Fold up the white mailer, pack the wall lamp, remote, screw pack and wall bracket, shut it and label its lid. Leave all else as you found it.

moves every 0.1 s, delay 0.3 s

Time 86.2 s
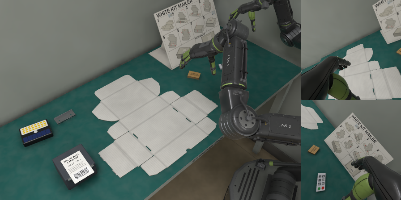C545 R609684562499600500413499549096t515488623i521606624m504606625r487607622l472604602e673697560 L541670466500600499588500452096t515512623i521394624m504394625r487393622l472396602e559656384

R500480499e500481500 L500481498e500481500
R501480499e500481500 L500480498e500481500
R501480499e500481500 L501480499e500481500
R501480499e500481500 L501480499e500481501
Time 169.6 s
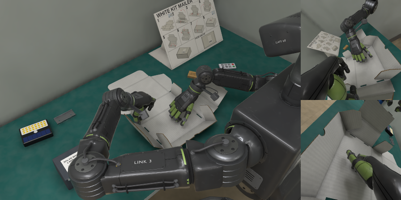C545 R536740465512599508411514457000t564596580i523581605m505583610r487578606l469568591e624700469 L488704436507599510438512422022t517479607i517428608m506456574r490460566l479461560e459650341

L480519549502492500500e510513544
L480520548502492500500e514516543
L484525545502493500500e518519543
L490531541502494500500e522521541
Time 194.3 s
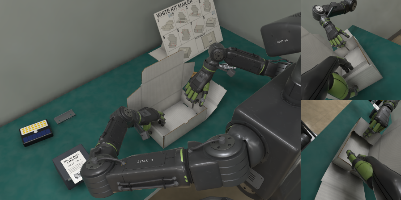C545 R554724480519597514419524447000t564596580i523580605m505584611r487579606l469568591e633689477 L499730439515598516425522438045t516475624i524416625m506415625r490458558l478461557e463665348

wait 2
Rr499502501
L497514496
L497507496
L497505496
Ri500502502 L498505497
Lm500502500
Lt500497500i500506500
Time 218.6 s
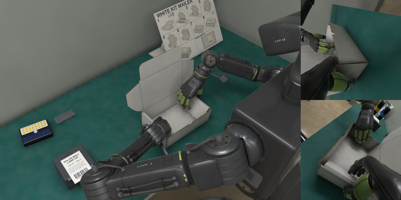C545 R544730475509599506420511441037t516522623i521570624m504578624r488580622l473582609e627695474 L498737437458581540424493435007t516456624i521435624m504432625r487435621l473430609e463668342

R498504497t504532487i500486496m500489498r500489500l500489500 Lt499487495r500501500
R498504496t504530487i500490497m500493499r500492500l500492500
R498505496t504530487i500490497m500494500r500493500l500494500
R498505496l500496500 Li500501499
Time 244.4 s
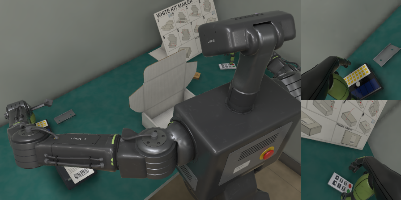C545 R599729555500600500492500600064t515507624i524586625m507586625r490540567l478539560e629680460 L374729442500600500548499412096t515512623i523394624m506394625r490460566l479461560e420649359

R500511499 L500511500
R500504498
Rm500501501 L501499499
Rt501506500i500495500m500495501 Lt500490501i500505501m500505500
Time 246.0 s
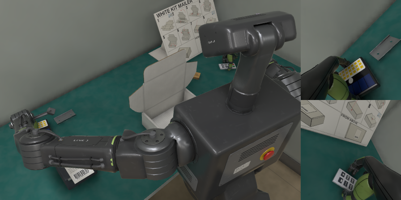C545 R600738555500600501492499600048t515513624i524577626m506575625r490540567l478539560e627684459 L374738441500600500548500412086t516502624i524401626m506402625r490460564l479461558e422656362

R501504498i500501501m500495500 Lr500500497l500500498
Rm500495500
Rm500495500 Lt501475500r500500497l500499498
Rm500495500
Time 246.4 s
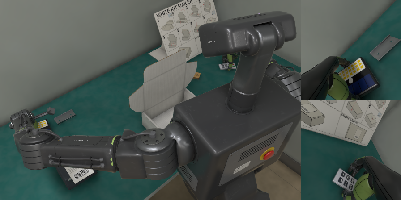C545 R600738555500600501492499600045t515513624i524577625m506570625r490540567l478539560e626684459 L374738441500600500548500412086t515502624i524401626m506402625r490460561l479460555e422656362

Rt500505500i500498500m500499500r500500499
Rt501513499i500494499m500496498r500500497l501500498 Lr499499499l500499498
Rt502522497i499491499m500493497
Rt502524496i499489498m500491496r500500497l501500497
Rt502525495m499488496r500500497 Lr500499499
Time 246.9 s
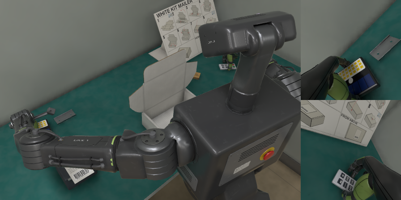C545 R600738555500600501492499600044t515512624i524577625m506565625r490540567l478539560e626684459 L374738441500600500548500412086t515502624i524401626m506402625r491460558l479459553e422656362

Ri500494499m499486496r500500497l501500497
Rr500500497
Rm500487496r500500497l500500498 Lr500498499
Rt501523495l500500498
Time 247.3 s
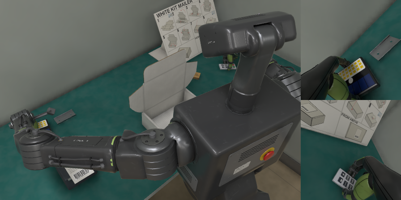C545 R600738555500600500492500600035t515517624i523568624m507566625r490540563l479540557e626684459 L374738441500600500548500412085t515502624i524401626m506402625r490459557l478459551e422656362

Rr500501497l500500498
hold
Rt500523495l500501498
hold
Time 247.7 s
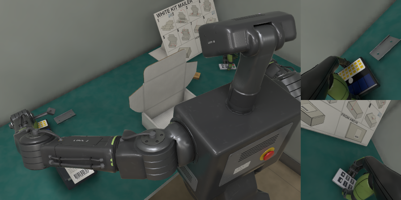C545 R600738555500600500492500600035t516517624i523567624m507565625r490540559l479540554e626684459 L374738441500600500548500412085t515502624i524401626m506402625r490457556l478459551e422656362

Rr499501499
hold
Rr500501499l500501499
hold
L501498500
R501500499t499523495r499502499 L501495500e499495501
R501493499 L501488500e498490499
R501473499 L501468500e495481493
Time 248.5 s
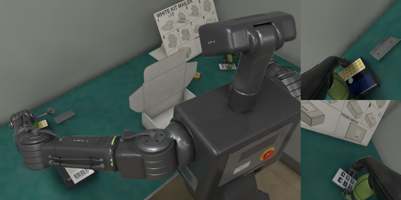C545 R600738555500600500492500600035t516517624i523567624m507565625r490542556l478541551e626684459 L374738441500600500548500412085t515502624i524401626m506402625r490457556l478459551e422656362

R501451500m499485494 L501450499e494473487
R501441499 L502441498e495471485
R501446498 L502446498
R500466499 L501466500
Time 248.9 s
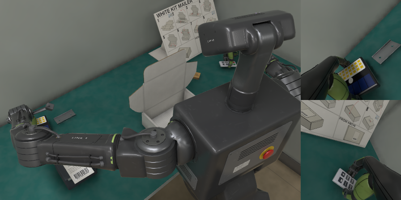C545 R600730555500600500492500600035t515517624i523568624m507566626r490543556l478542551e628683459 L374729442500600500548500412085t515502624i524401626m506402625r490457556l478459551e421652361

L501488500
hold
hold
R498498489500492500500 L523498492500506500500
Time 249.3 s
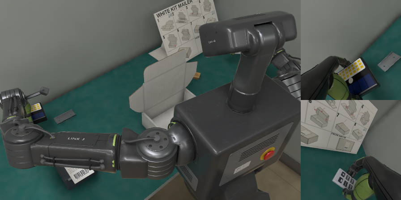C545 R600712555500600500492500600035t515517624i523568624m507566626r489543556l478542551e632676461 L374711441500600500548500412085t515502624i524401626m506402625r490457556l478459551e419642355

R495497479500485501500 L546498484500512500500
R495497475500483501500 L555497480501514500500
R494498476500482500500 L555497481501513499500
R493498477500482500500 L554498482500513499500
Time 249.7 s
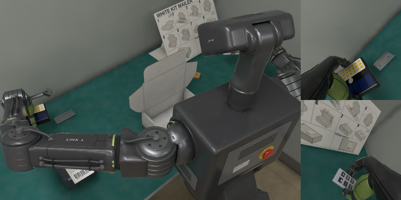C545 R598713552500600500484500599035t515517624i523568624m507566626r489543556l478542551e633676460 L380712440500600499542500409085t515502624i523401626m506402625r490457556l478459551e419641352

R493499477499482501500 L554499483500514499500
R493498477499482501500 L554498483500514499500
R493497477500482501500 L554498482500513499500
R494498476500482500500t501522496 L554498481500513499500
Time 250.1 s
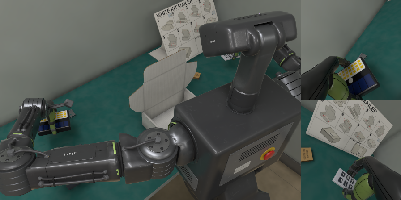C545 R595712542500600500458500591035t515517624i523568624m507566626r489543556l478542551e641675455 L403711432499600500523501403085t515502624i523401626m506402625r490457556l478459551e420641337

R494498476500482500500 L554498481500514499500
R494498477499482501500 L553498482500514499500
R493498477499482501500 L553498482500514499500
R493498476500482500500 L553498482500513499500
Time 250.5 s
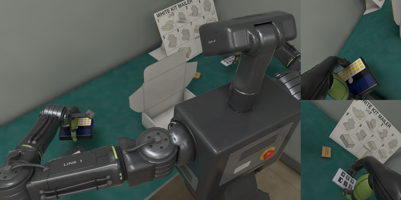C545 R592711532501600501435500576035t515517624i523568624m507566626r489543556l478542551e646673451 L426711424500600500504501400085t515502624i523401626m506402625r490457556l478459551e422642327

R493498476500483500500 L553498483500513500500
R493497477499483501500 L553498486500514500500e497498509
R493498477499482501500m498484493 L554499493499515499500e493497521
R493498477500482500500 L552499505499515499500e489497539
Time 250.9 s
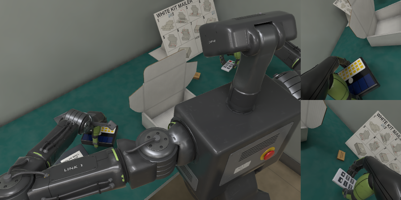C545 R589711522500600501417500555035t515517624i523568624m507566626r489543556l478542551e650672448 L449711417500600501483501401085t515502624i523401626m506402625r490457556l478459551e423642322

R492499476500482500500 L549501515500514499500e489498555
R492497477500482500500e502496500 L545500525500514500500e493499564
R493498477499482500500 L542500532500514500500e498500569
R493498477499482500500 L540501535500513499500e505500569
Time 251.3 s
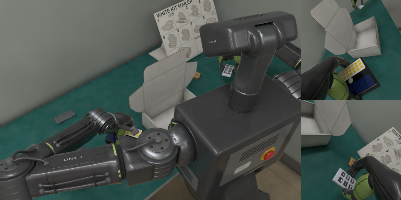C545 R586711513500600500406500534035t515517624i523568625m506566626r489543556l478542551e652671447 L470711416500600500465500407085t515502624i523401626m506402625r490457556l478459551e421642332

R493498476499482501500 L540501535500513499500e511499567
R492497475500482501500 L539500534501513500500e517499562
R493497477500484500500 L539500535501513500500e521500559
R496498485500490500500 L539500535501513500500e527498555
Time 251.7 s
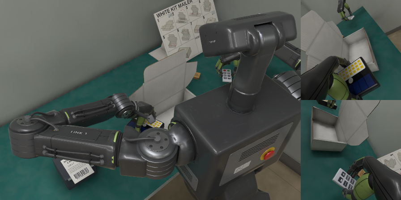C545 R582710502500600500400500504035t515517624i523568625m505566626r489543556l478542551e652670447 L491712431500600499444499417085t515502624i523401626m506402625r490457556l478459551e420641361

L538502534501513500500e529500550
L531514528501510499500e525508538
L522529520501507499500e522519528
R499498498 L510542509e515527516
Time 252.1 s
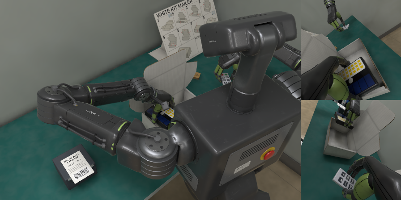C545 R580710495500600500401500484035t515517624i523568625m505566626r489543556l478542551e652670447 L509713447499600499428499430085t515502624i523401626m506402625r490457556l478459551e430640388

L501547501
L498540498
L498526498501500500500t501482501i499508501m500509500
L499512498t500494501i500503501m500503501
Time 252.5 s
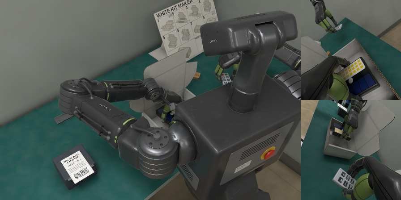C545 R580710495500600500401500484035t515517624i523568625m505566626r489543556l478542551e652670447 L518724455500600499422499437085t515502624i523401626m506402625r490457556l478459551e440647401

Rt499522495 Lt500501500i500499500m500499500
L499499499t500503500i500499501m500497500
Lt500504500i500497500m500495500
Lt500510498i500495499m500493500r500502504l500500503
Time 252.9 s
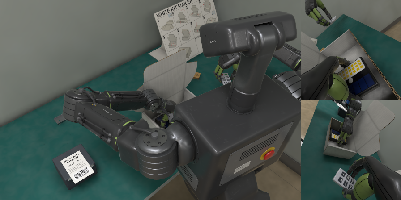C545 R580710495500600500401500485035t515517624i523568625m505566626r489543556l478542551e652670447 L518737455500600500422500437087t515503624i523400625m506401626r490457556l478459551e441656401

Li500496499r500501503l500501503
Lt500505499i500497499r500502507l501502506
Lt500500501i500499500r500501504l500501504
Lr500500504l500500503
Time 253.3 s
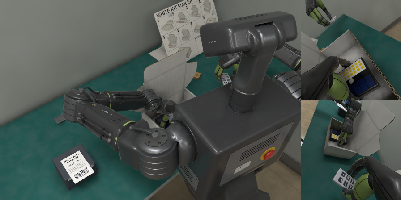C545 R580710495500600500401500485035t515517624i523568624m505566626r489543556l478542551e652670447 L518737455500600500422500437096t515511623i524395625m506395626r490458558l478459552e441656401

Lr500500502l500500502
Li500501500r500500502
Lr500500502
Lr500500502l500500501
Lr500501501
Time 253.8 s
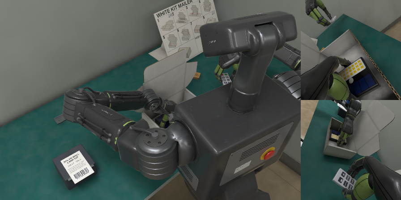C545 R580710495500600500401500485035t515517624i523568624m505566626r489543556l478542551e652671447 L517737455500600500422500437096t515512623i524394624m506394626r490459563l478460557e441656401

Lr500501501
Ll501501501
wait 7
Rt498522495m500484493
hold
L500497499
L500485499
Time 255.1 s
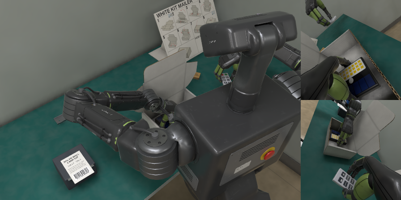C545 R580710495500600500401500485035t515517624i523568624m505566626r489543556l478542551e652671447 L517737455500600500422500437096t515512623i524395624m506394626r490460566l479461560e441656401

L500471499
L500458499
L497452497500499500500t500490502i500508502m500506500e493468496
L487457488500495500500t500482502i500516502m500512500e485470485
